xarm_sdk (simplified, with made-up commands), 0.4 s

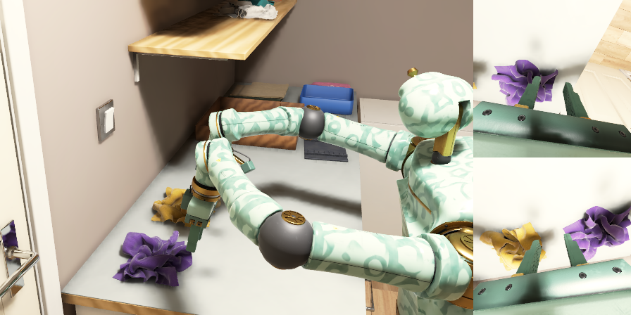R 653 -114 124, 22 -1 -98, 1 100 -1, 42. L 633 80 123, 21 0 -98, -1 100 0, 42. Base. Camera 375 1020 740, 16 -91 -39, -98 -19 3
right.set_servo_cartesian([653.2, -113.8, 124.2, -179.7, 12.6, 179.7])
right.set_gripper_position(326)
left.set_servo_cartesian([632.8, 80.2, 122.9, -179.9, 12.3, -179.3])
left.set_gripper_position(322)
base.move(0.0, 0.0, 0.0)

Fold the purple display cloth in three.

right.set_servo_cartesian([652.9, -113.6, 124.4, -179.7, 12.6, 179.7])
left.set_servo_cartesian([632.5, 80.4, 123.2, -179.9, 12.3, -179.3])
base.move(0.7, 22.3, 0.0)
